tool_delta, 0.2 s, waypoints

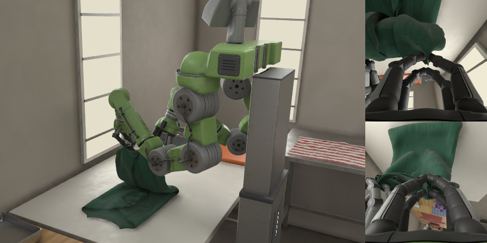R -89 561 1473, -38 91 -16, 83 26 -50, 0, tips 18 -2 147, 18 7 148, -18 12 145, -18 -5 145. L -210 548 1525, 7 88 47, -92 -12 37, 1, tips 18 8 146, 18 -8 144, -18 -5 147, -18 4 147. Base. Camera 779, 1 28 96, 100 -3 0

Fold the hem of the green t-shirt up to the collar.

R492502510500500500501t500534474i500451458m500457469r500541467 L513500502500500500499t500469479i500540470m500543463r500456462 B500500500
